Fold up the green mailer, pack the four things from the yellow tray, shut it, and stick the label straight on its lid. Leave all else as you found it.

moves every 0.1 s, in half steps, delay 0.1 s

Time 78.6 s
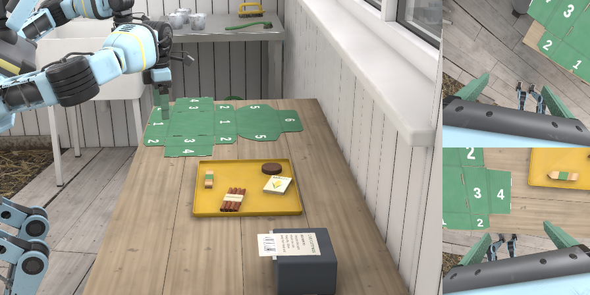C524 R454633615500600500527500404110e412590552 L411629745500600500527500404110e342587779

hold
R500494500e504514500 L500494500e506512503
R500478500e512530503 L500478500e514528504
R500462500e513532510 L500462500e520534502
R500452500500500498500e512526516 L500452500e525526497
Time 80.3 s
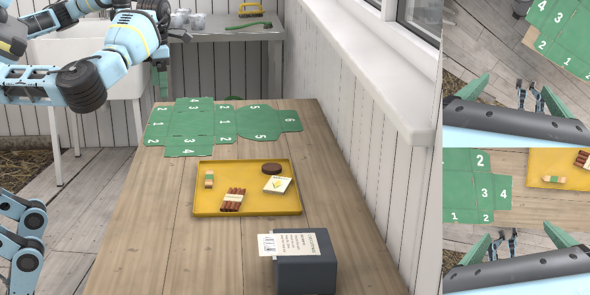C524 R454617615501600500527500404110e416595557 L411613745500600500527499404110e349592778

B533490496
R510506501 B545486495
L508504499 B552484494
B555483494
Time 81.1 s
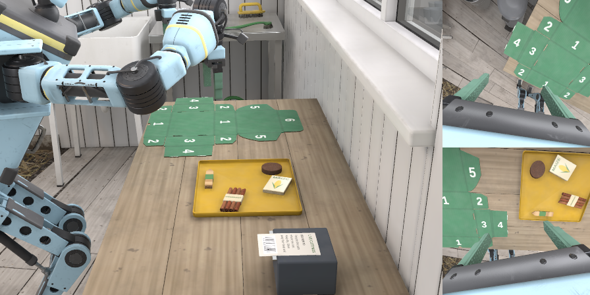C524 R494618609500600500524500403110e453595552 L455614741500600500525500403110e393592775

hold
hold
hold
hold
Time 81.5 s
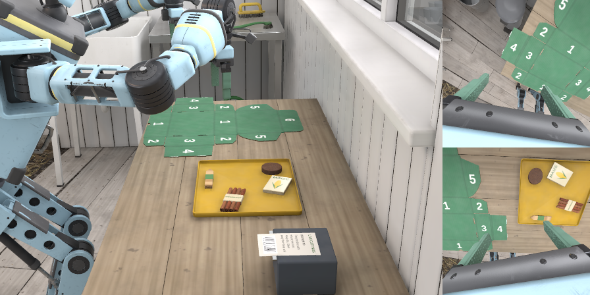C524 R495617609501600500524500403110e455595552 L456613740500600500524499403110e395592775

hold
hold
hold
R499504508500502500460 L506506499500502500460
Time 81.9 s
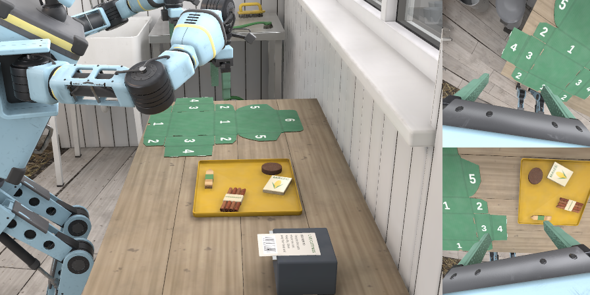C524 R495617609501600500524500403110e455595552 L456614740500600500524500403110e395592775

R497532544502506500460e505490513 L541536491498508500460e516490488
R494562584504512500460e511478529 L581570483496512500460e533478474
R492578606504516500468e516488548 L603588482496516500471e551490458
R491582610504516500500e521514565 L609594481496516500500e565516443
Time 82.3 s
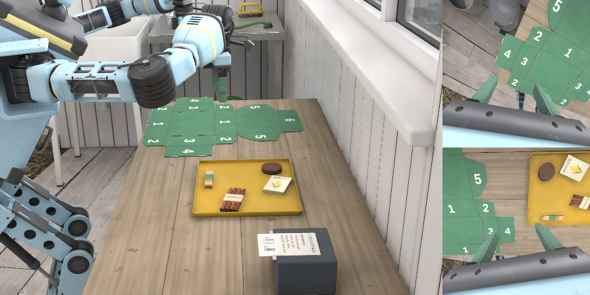C524 R494630627500600502515502401060e457593558 L474629737499600497515497401060e402589769

R494588606506516501500e520534569 L605598480496516498500e570534434
R497594594506516503500 L597600483496518498500e563542431
R505596573506518501500 L580600487496518498500
R514594552506516501500 L563596491496516498500
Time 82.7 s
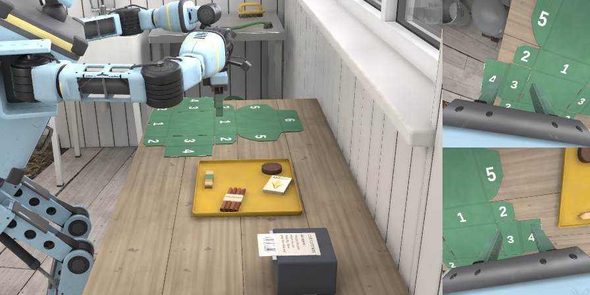C524 R494648644500600505504505400060e461601572 L491647733499600494504494400060e416598754

R515584528504510500500 L543586495498510498500
R513564512 L529568497
R507534505 L514538500
R504512502
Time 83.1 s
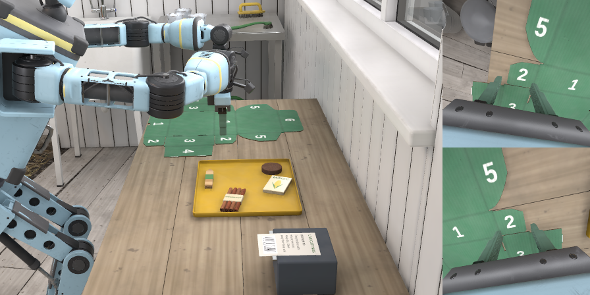C524 R497662647500600507499507400060e461609576 L498662732499600493499493400060e421605746

hold
L500500500
R500502500 L500504498
R498522500 L497524494
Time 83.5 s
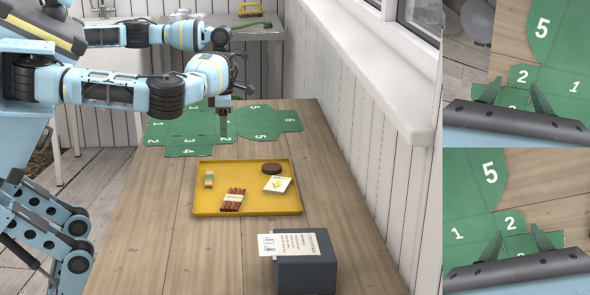C524 R497662648500600507499507400060e461609576 L498662733500600493500493400060e421605746

R498540500498498500500 L493542489500498500500
R498544498 L495546493502498500500
R500534500 L498536498502498500500
R500518500 L500518500
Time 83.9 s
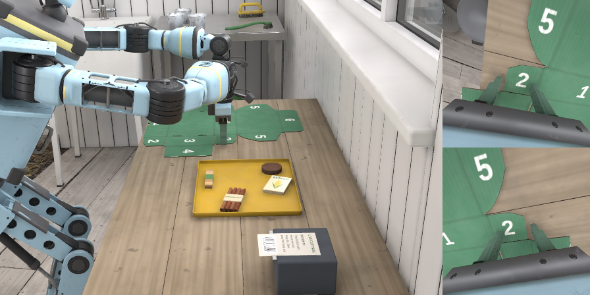C524 R497670647500600506500506400060e460613577 L497670731500600494501494400060e420609746

R500508500 L500506500
hold
hold
R499506508504498500500 L501502492496500500500
R498502516506498501500 L502502484494500499500
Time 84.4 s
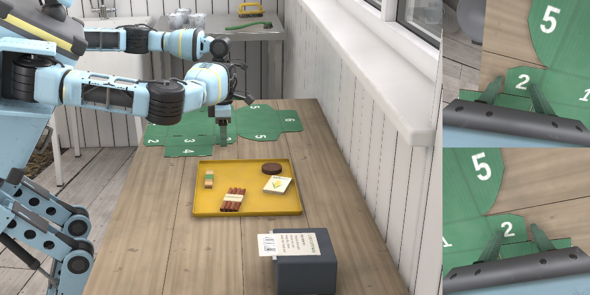C524 R497670648500600506500506400061e460613577 L497671731500600494501494400060e420610746

R499502522 L503502478
R499504522504500500500 L501504478
R500504518 L500504482
R498502518 L500502482
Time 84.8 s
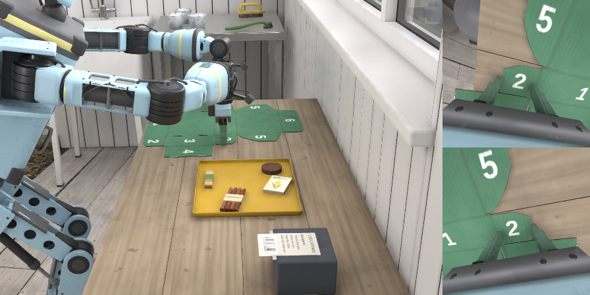C524 R497670650500600506500506400062e460613579 L497671729500600493501493400062e420610745

R498494518 L502494480
R498486518 L502486480
R498476518508498501500 L502478480492502499500
R496470520512498499500 L501474478490502501500
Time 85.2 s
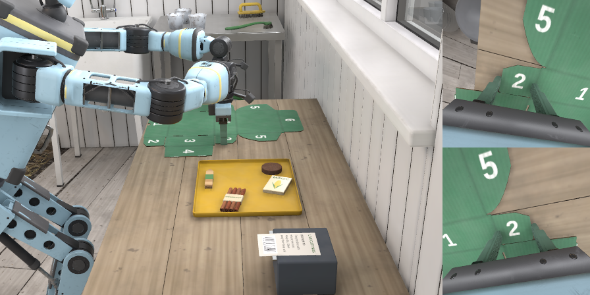C524 R497669650500600506500506400062e460612580 L497669729500600494501494400062e420609746

R495466522514498500500 L501470476488502501500
R497464524514498500500 L501466472486500500500
R497462528514498502500 L502464468484500500500
R496462532516498500500 L502464464482502500500
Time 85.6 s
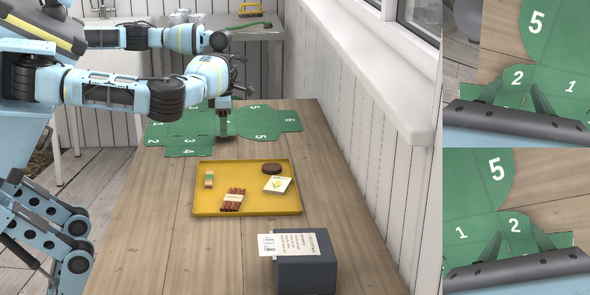C524 R497661652500599511500511401061e461610578 L497662727500599489502489401062e421606746

R498464538522498501500 L501466460478502499500
R497466542530498502500 L501468454472502499500
R496476550532500502500 L502478448468500500500
R498488554532500502485 L502490446468500500484e500510498
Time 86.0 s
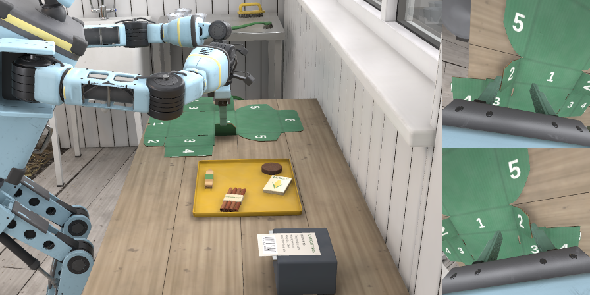C524 R497653659500596527501527404060e461610577 L497653720500597474501474403061e421605746

R496506550526498503500 L502510450474502499500e498516500
R497526544518498502500 L503528458480502500500
R495542540510500503500 L502542462488500501500
R496558538 L504556466
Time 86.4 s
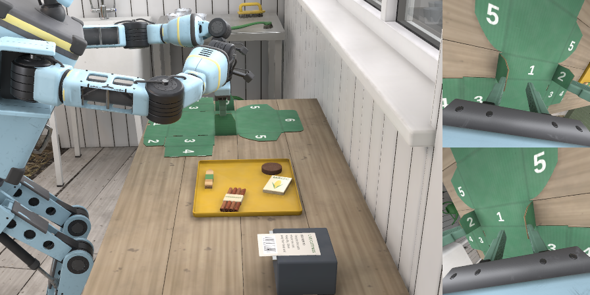C524 R497651668501591541502541409045e460614580 L496652710500591459501459409045e421608745

R502540534e497514526 L504542466
R497534526e498510520 L499536472
R498536518 L498538482
R501536512 L501536490
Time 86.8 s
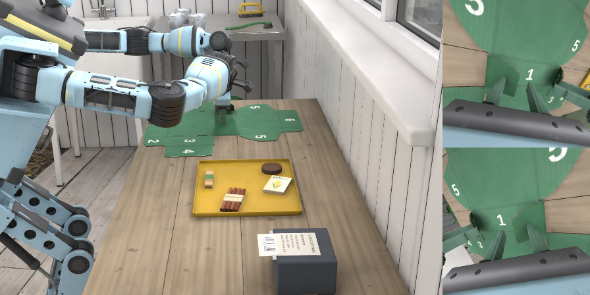C524 R497663675499591542501542409045e459618585 L497663704500591458501458409045e421613743

R501530506 L502530496
R500518500
R499482488 L501482512
R501448474 L499448526
